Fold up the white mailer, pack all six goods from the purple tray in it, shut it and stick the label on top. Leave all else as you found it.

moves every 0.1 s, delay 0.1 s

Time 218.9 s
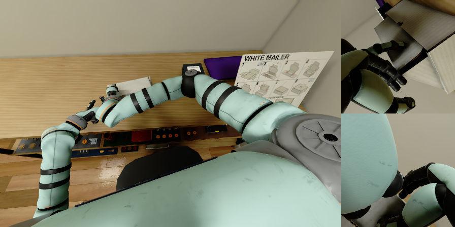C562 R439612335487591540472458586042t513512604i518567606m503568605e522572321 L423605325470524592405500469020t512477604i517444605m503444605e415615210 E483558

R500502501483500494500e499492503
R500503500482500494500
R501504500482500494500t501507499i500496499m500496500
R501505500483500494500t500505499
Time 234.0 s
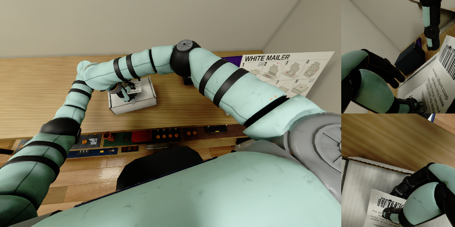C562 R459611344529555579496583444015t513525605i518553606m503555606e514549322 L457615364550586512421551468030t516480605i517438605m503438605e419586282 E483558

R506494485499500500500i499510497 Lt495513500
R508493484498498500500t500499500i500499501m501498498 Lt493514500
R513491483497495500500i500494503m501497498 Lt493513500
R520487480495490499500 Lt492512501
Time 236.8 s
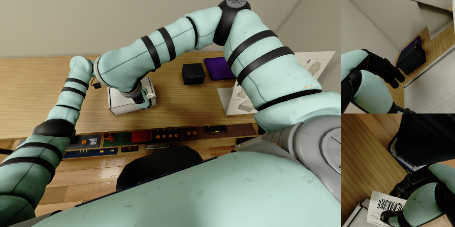C562 R480591322502567574519572434020t513523605i518556606m504555605e537532332 L452610362546588511418547467041t507492605i517438605m503438605e415585280 E483558

R491495505511512503500 L466495483498500510500t505493500
R489500509512514504500 L463498483498500511500
R487502510513514505500m499501501 L462499483497501512500t501498500
R487504511512512504500 L462499482497501512500
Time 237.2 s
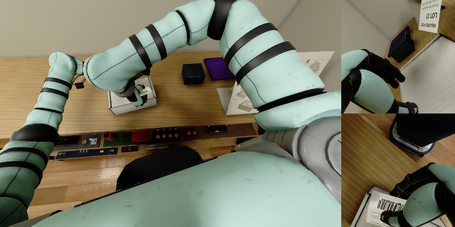C562 R476589326514555583504583445020t513523605i518556606m504555605e532527330 L437609355532594508412533466034t512484605i517438605m503438605e405584275 E483558

R487506513512510504500 L462499482497500512500
R485508514511508504500 L462499482497500512500
R484509516510506504500m501500500e486517496 L465498484498501511500
R483511518509503504500e486520496 L480498490499501507500
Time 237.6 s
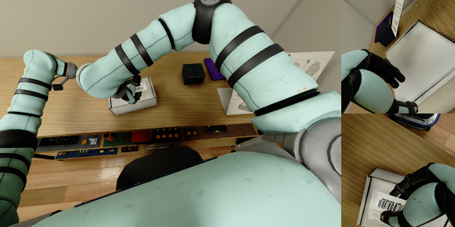C562 R470592332524541588491591460020t513523605i518556606m503556606e524528327 L419609348514599504407515465033t512484605i517438605m503438605e395580269 E483558

R482514519508501503500 L495498496499500503500
R482515520507500503500 L501499499
R483513519507499503500
R490508510
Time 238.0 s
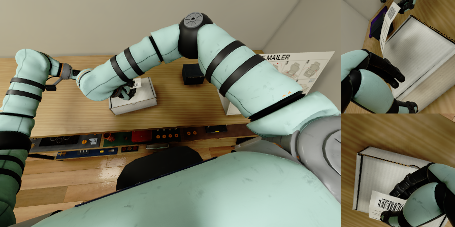C562 R461598341525531592486595472021t513523605i518556606m504556606e517536324 L415609346510599503407510465033t512484605i517438605m503438605e393578268 E483558

Rm500500499
R501499499
hold
hold
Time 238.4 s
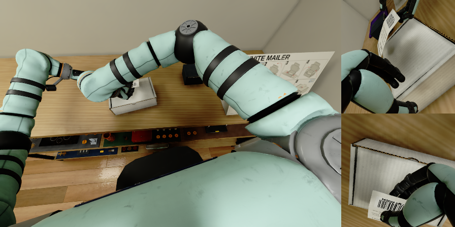C562 R459600343524529592486595474020t513523605i518556606m504556605e516539323 L415609346510599503407510465033t512484605i517438605m503438605e393578268 E483558

Li500499500
Lt513494500i501491500m500496501
Lt534478494i502472496m500478503
Rm499499501 Lt543461481i503457488m500457497
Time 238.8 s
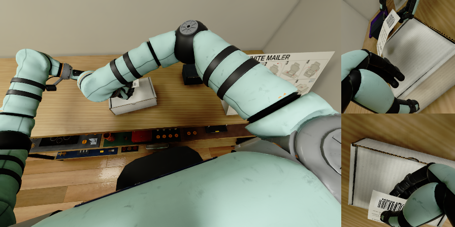C562 R459600343524529593486595473020t513523605i518556606m504556605e516539323 L415609346510599503407510465034t519481605i518433606m503436606e393578268 E483558

Lt531448467i504454478m500446485
Lt503447462i503468480m501455477
Lt489463473i502485488
Lt491484487i501494494
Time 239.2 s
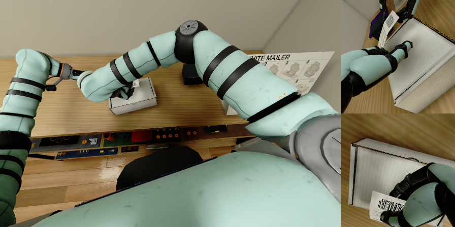C562 R459600343524529593486595473020t513523605i518556606m503556606e516539323 L415609346510599503407510465031t558424570i522383585m504377592e393578268 E483558

Rm501500500 Lt493495498m500497497
R502499499500499500500 L502498499t496498500
R502506501499497500500 L506499500500501501500
R502514502498496499500 L510499501
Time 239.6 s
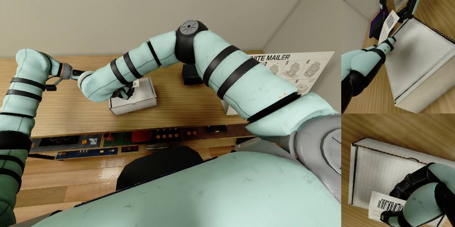C562 R459600343523529593486595473020t513523605i518556606m504556606e516539324 L415609346510599503407510466026t548413563i523380582m504371586e393578268 E483558

R503515501495496498500m500501500 L511499502500501502500
R503513499492497498500m500501499 L511500502499502502500t501500500
R503509498488498497500 L512500501499502502500
R502507497485499495500 L513500501
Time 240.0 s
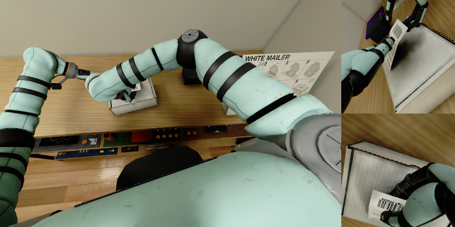C562 R459607344519538591491593463020t513523605i518556606m504556605e518544324 L420610347507600502406507468025t548413563i523380582m504371586e395578270 E483558

R501505498484500495500 L513501502500501501500
R501503500483500495500 L513503502500501501500t499499500
R501503501483500495500 L514504503500501501500
R501503502484500496500 L516504503
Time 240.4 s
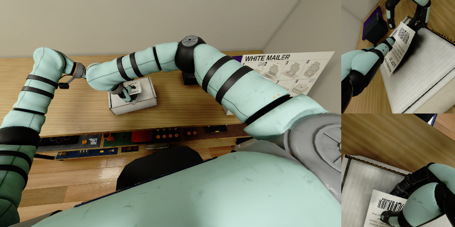C562 R460611343523558578498581441021t513523605i518556606m504556605e517548324 L425612348506600501405506469025t547413563i523380582m504371586e397579271 E483558

R501502503484500495500 L516505503
R500502503485500495500m500500501 L517506504
R500501502491500497500 L516507504
L515506503
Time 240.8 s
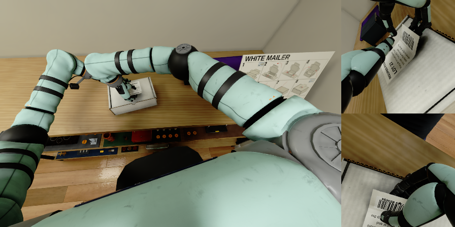C562 R459613344528573563504565424021t513523605i518556606m504557605e513551321 L432615350505600501405505470025t547413562i523380582m504371586e400581273 E483558

Rm499499500 L510503502
hold
hold
hold
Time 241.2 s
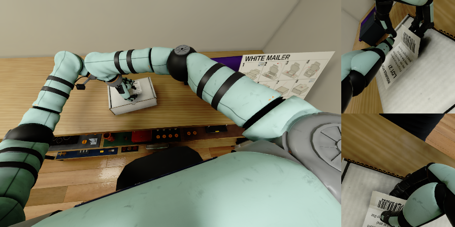C562 R459613344528573562504564423020t513523605i518556606m503556606e512552320 L435617351505600501405505470025t547413562i523380582m504371586e403582275 E483558

hold
hold
R502498498m501500500
hold
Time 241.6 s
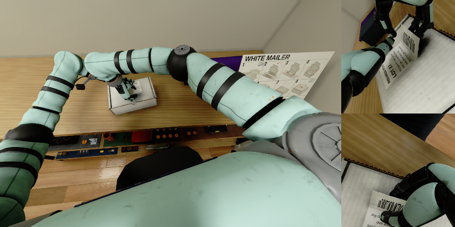C562 R459613344528573562504564423020t513523605i518556606m503556605e512552320 L435617351505600501405505470025t547413562i523380582m504371586e403582275 E483558

R502498498
R502498499
hold
hold
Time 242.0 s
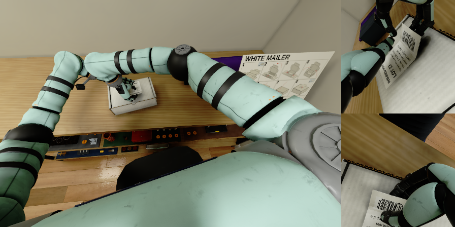C562 R459613344528573562504564423020t513523605i518556606m504556605e513552321 L435617351505600501405505470025t547413562i523380582m504371586e403582275 E483558

L502499499
Rm500501499 L502506499
L501513499
L501514499
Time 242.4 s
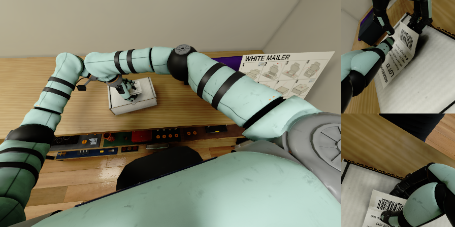C562 R459613344528573562504564423020t513523605i518556606m504556605e513552321 L435619351505600501405505470025t547413562i523380582m504371586e403582275 E483558

L502512499
L502510499
L501508499
Rm500500501 L501507499
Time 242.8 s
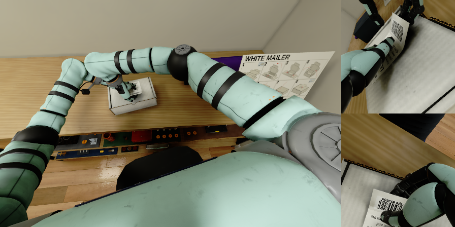C562 R459613344528573563504564423021t513523605i518556606m504556604e513552321 L435625352506600502405506470026t547413562i523379581m504370584e405585274 E483558

L501507499i500500499
L502506499
Li500502502m499505505
Rm499499500 Li500501502
